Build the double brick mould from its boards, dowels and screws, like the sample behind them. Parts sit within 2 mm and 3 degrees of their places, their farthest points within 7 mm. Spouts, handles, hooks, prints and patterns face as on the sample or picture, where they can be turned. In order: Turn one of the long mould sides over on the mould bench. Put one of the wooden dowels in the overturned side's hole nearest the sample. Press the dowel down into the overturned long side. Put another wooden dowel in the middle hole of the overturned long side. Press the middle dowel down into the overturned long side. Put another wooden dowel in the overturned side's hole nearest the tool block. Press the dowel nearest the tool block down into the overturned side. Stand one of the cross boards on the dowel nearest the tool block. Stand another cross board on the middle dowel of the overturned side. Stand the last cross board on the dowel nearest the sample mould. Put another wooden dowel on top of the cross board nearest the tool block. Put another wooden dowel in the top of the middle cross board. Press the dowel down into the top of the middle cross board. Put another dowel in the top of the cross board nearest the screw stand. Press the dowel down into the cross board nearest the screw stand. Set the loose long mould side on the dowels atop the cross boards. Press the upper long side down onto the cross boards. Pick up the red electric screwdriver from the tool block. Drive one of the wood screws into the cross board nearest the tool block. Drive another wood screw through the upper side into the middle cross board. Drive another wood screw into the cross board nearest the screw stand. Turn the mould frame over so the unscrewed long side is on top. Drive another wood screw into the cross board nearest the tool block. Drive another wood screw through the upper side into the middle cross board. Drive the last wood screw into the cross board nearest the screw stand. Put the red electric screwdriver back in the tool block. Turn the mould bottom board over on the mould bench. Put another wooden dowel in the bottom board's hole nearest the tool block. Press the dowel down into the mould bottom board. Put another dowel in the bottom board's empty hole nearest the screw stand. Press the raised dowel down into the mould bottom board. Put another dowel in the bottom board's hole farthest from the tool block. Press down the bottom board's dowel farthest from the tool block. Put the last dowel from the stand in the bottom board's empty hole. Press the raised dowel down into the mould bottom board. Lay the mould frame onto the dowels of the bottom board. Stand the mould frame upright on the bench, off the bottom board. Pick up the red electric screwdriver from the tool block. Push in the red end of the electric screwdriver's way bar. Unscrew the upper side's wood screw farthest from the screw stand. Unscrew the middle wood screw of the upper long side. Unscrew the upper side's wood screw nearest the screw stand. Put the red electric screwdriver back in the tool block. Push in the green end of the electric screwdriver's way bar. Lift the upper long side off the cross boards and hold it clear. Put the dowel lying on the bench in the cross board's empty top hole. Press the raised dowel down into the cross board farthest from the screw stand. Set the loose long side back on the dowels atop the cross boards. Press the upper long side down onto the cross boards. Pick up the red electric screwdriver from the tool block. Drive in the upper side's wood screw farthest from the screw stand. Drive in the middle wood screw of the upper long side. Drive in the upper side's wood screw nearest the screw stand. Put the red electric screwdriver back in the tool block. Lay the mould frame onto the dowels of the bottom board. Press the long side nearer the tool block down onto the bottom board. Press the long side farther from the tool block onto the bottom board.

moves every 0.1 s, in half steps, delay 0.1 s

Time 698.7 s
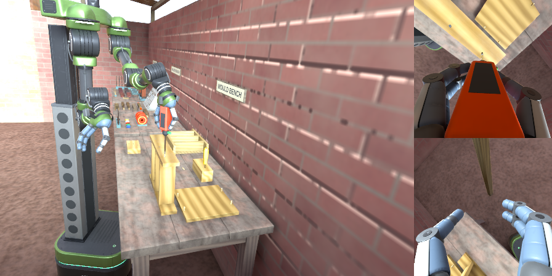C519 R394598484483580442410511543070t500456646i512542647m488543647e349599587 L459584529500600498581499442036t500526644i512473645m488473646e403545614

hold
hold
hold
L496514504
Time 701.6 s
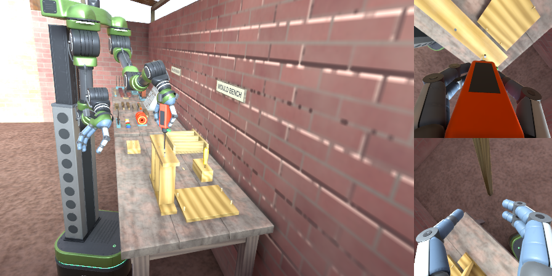C519 R394599483482580442410511543070t500456646i512542647m488543647e349599587 L457582532500600499582499442036t500526644i512473645m488474646e402550616

hold
hold
hold
hold
hold
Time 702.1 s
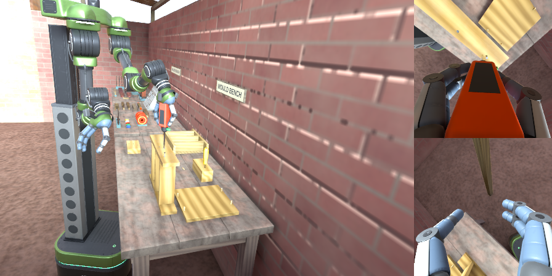C519 R394599483482580442410511543070t500456646i512542647m488543647e349599587 L457582534500600499582499442036t500526644i512473645m488474646e401551617

L486488539500488500500
L472482576500476500500
L462478604500468500500
L460480612500466500500
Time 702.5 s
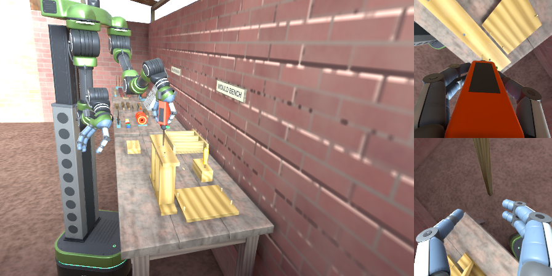C519 R394599483482580442410511543070t500456646i512542647m488543647e349599587 L455580541500600499586499449036t500526644i512473645m488474646e400556619

L462488600502468500500
L467502586502472500500
L477524555502482500500
L488540531
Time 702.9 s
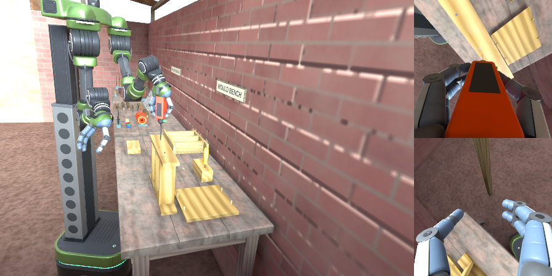C519 R394598484482580442410511543070t500456646i512542647m488543647e349599587 L449579557501600498594499465036t500526644i512473645m488474646e396568627

L495534512
hold
L498502504
hold
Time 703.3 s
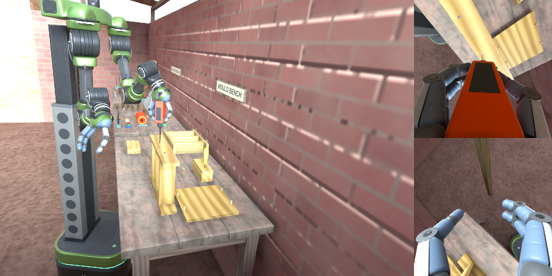C519 R394599483482580442410511543070t500456646i512542647m488543647e349599587 L448585559500600499595499468036t500526644i512473645m488474646e394572631

hold
L496504502
L496510500
L496514500
L498510502
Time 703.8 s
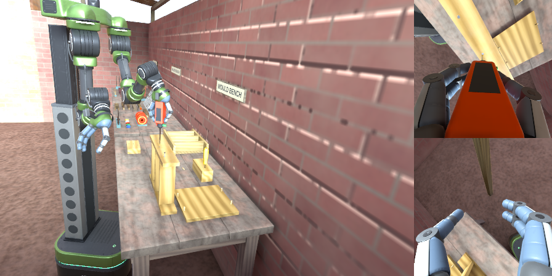C519 R394598484482580442410511543070t500456646i512542647m488543647e349599587 L448586559500600499595499468036t500526644i512473645m488474646e393573631

L498508502
L498508502
L498508502
L498508502
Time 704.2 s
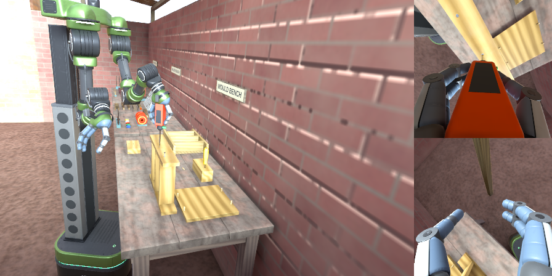C519 R394599483482580442410511543070t500456646i512542647m488543647e349599587 L448588559500600499595499468036t500526644i512473645m488474646e393573632

L498508502
L498512502
L498518502
L498524502
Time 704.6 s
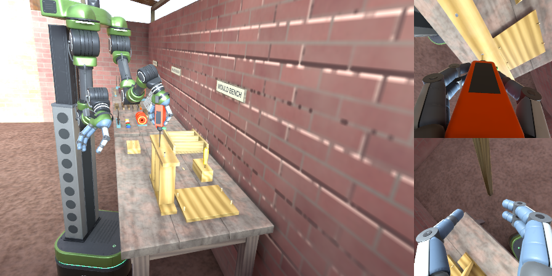C519 R394598484483580442410511543070t500456646i512542647m488543647e349599587 L448589559501600499595499468036t500526644i512473645m488474646e393573632

L498532502
L498534502500498500500
L498538504
L498542504
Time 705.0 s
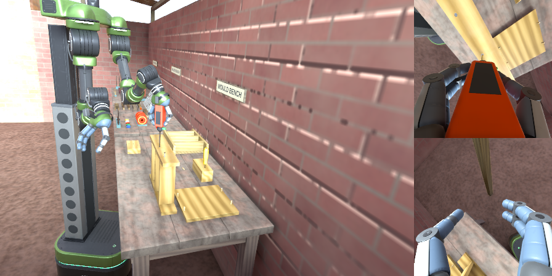C519 R394598484483580442410511543070t500456646i512542647m488543647e349599587 L448590559501600499594499467035t500525644i512473645m488473646e393573632

L498544504
hold
hold
hold
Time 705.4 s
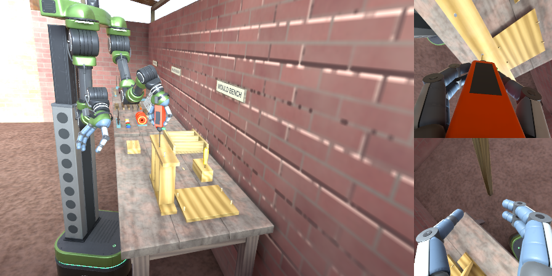C519 R393598484483580442410511543070t500456646i512542647m488543647e349599587 L448590559502600499594498466035t500525644i512473645m488473646e393574632

hold
L500544502
hold
hold
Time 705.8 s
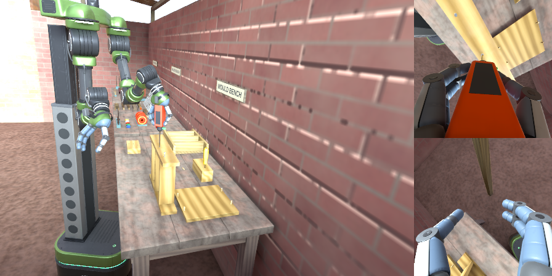C519 R393598484483580442410511543070t500456646i512542647m488543647e349599587 L448590559502600499594498467035t500525644i512473645m488473646e393574632

hold
L500546504
L500546504
L500546504
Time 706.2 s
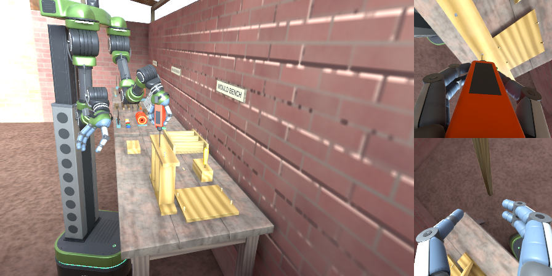C519 R393598484483580442410511543070t500456646i512542647m488543647e349599587 L448589559502600499594498467035t500525644i512473645m488473646e393573632

hold
hold
hold
hold
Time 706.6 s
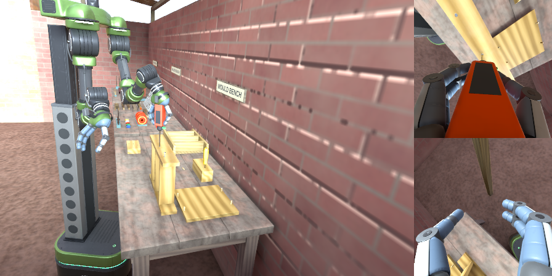C519 R393598484483580442410511543070t500456646i512542647m488543647e349599587 L448589559502600499594498467035t500525644i512473645m488473646e393573632

hold
hold
hold
L500544504
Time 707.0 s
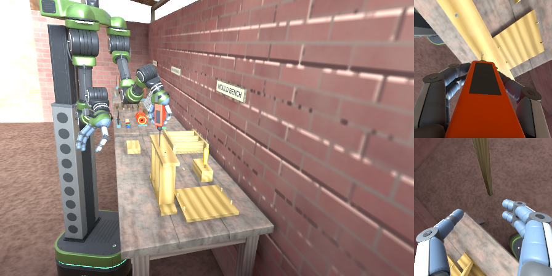C519 R393598484483580442410512543070t500456646i512542647m488543647e349599587 L448589559502600499594498467035t500525644i512473645m488473646e393573632

L500536504
L500532504
L500530502
L498528504
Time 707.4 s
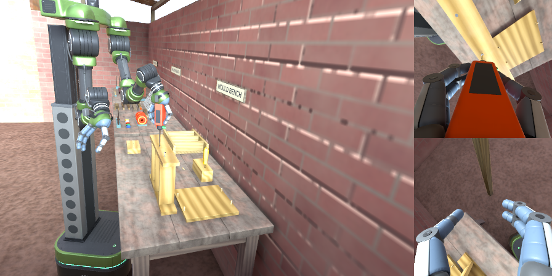C519 R394598484483580442410511543070t500456646i512542647m488543647e349599587 L448588559502600499594498467035t500525644i512473645m488473646e393573632

L498526504
hold
L498526504
hold
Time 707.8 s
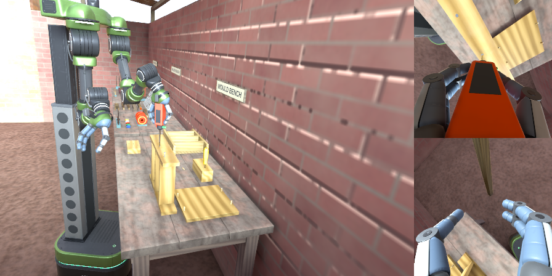C519 R394598484483580442410511543070t500456646i512542647m488543647e349599587 L448588559501600499594498467035t500526644i512473645m488473646e393573631

L498526504
L498526504
L498526504
L498526504
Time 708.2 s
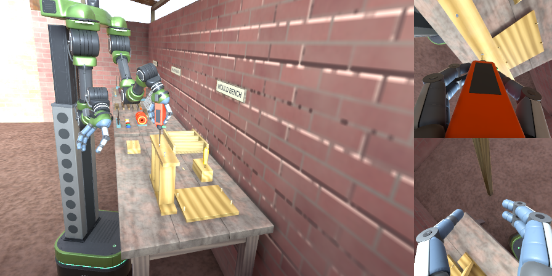C519 R394598484483580442410511543070t500456646i512542647m488543647e349599587 L448587559501600499594498467035t500526644i512473645m488473646e393573631

L498526504
L498524504
hold
hold
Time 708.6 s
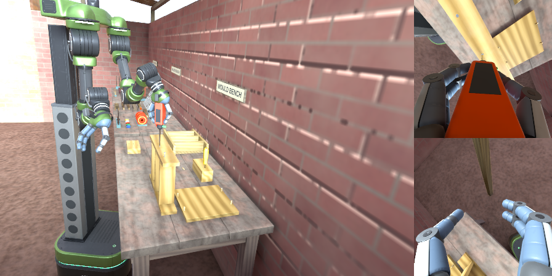C519 R394598484483580442410511543070t500456646i512542647m488543647e349599587 L448587559501600499594498467035t500526644i512473645m488473646e393573631

L498524504
hold
hold
L498524502
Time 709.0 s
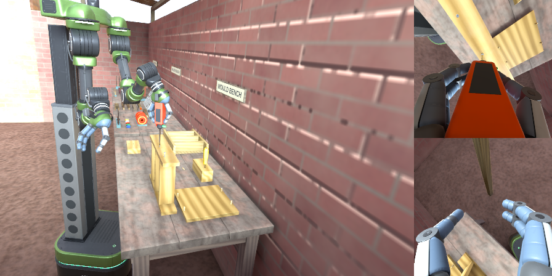C519 R394598484483580442410511543070t500456646i512542647m488543647e349599587 L448586559501600499595498467035t500526644i512473645m488473646e393573631

hold
L498524504
hold
L498524504
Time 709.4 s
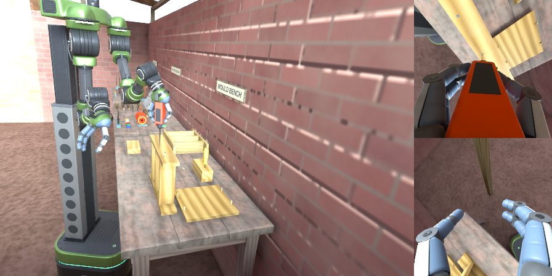C519 R394598484483580442410511543070t500456646i512542647m488543647e349599587 L448586559501600499595498467035t500526644i512473645m488473646e393572631

hold
hold
hold
L498524504
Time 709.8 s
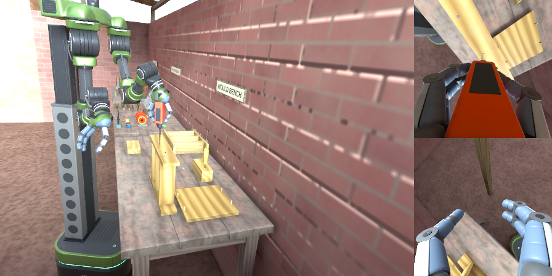C519 R394598484483580442410511543070t500456646i512542647m488543647e349599587 L448586559501600499595498468035t500526644i512473645m488473646e393572631

hold
hold
L500524502
hold
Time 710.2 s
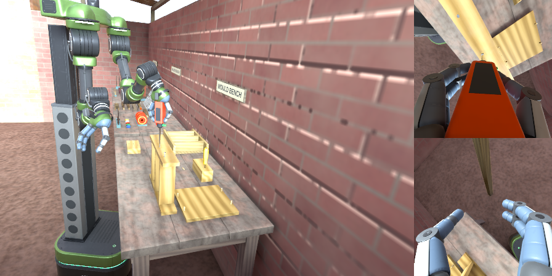C519 R394598484483580442410511543070t500456646i512542647m488543647e349599587 L448585559502600499595498468035t500526644i512473645m488473646e393572631

hold
L498524504
hold
hold
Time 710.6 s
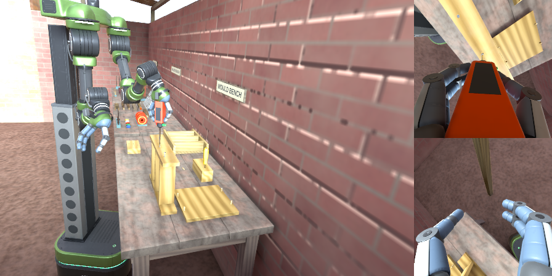C519 R394598484483580442410511543070t500456646i512542647m488543647e349599587 L448585559501600499595498468035t500526644i512473645m488473646e394572631

L498526504
L498526504
L498524504
hold
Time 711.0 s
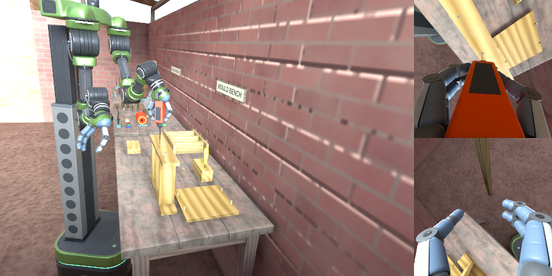C519 R394598484483580442410511543070t500456646i512542647m488543647e349599587 L448585559501600499595498468035t500526644i512473645m488473646e394572631

hold
L498526504
hold
L498526506
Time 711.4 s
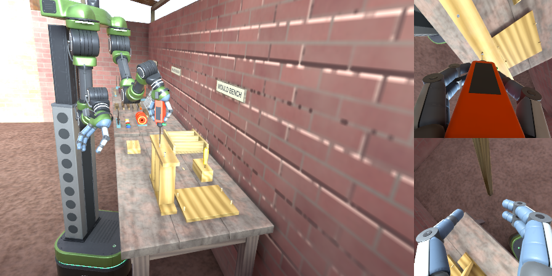C519 R394598484483580442410511543070t500456646i512542647m488543647e349599587 L448584559502600498595498468035t500526644i512473645m488473646e394572630

L498524506
hold
hold
hold
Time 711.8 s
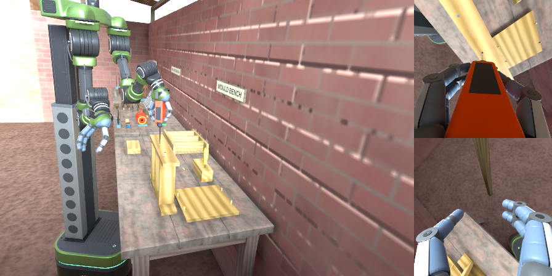C519 R394598484483580442410511543070t500456646i512542647m488543647e349599587 L448584559501600498595498468035t500526644i512473645m488473646e394572631

hold
L496522504
L496520504
L496518504
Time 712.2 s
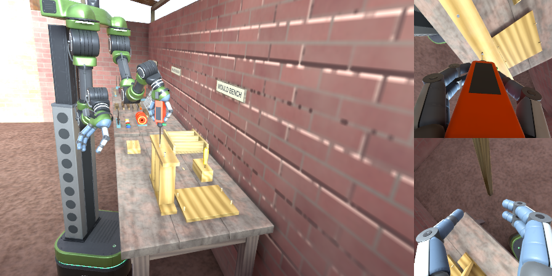C519 R394598484483580442410511543070t500456646i512542647m488543647e349599587 L448584559502600498595498468035t500526644i512473645m488473646e394572631

L498518504
hold
hold
hold
